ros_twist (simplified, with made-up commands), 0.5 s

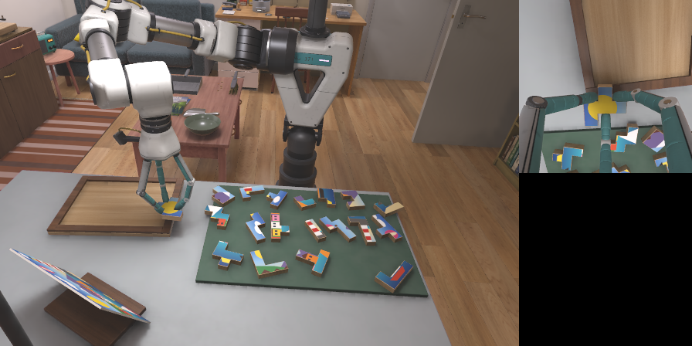R 540 -277 71, 0 1 -100, -90 43 0, 28, tips 0 -20 199, 17 9 199, -18 11 200. Base. Camera 1127 24 615, -81 -13 -58, -18 98 4

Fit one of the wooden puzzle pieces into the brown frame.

twist: {linear: {x: -0.005, y: -0.062, z: -0.040}, angular: {x: 0.00, y: -0.01, z: 0.16}}
gripper: {position: 0.013}
thumb: {thumb_x: 0.000, thumb_y: 0.000, thumb_z: 0.000}
index: {index_x: 0.000, index_y: 0.000, index_z: 0.000}
middle: {middle_x: 0.000, middle_y: 0.000, middle_z: 0.000}
cmd_vel: {linear: {x: 0.000, y: 0.000}, angular: {z: 0.000}}
